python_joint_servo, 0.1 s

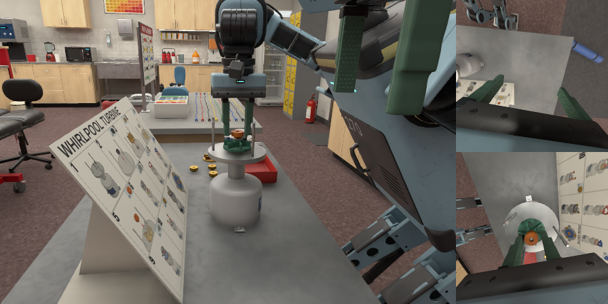R joints 149 5 -101 98 117 -78 167, 410 53 213, 0 0 -100, 98 19 0, 36. L joints 60 121 1 122 130 -100 28, 295 418 348, 0 0 -100, 0 100 0, 110. Torso joints 348. Base. Camera 408 682 375, 3 -95 -32, -100 -4 1
right.servo_j([2.600, 0.080, -1.769, 1.711, 2.042, -1.366, 2.912])
right.gripper.move(0.036)
left.servo_j([1.038, 2.105, 0.018, 2.129, 2.276, -1.747, 0.491])
left.gripper.move(0.110)
torso.move(0.348)
base.move(0.000, 0.000, 0.000)

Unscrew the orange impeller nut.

right.servo_j([2.573, 0.085, -1.741, 1.710, 2.017, -1.394, 2.741])
right.gripper.move(0.016)
left.servo_j([1.037, 2.105, 0.019, 2.128, 2.276, -1.747, 0.491])
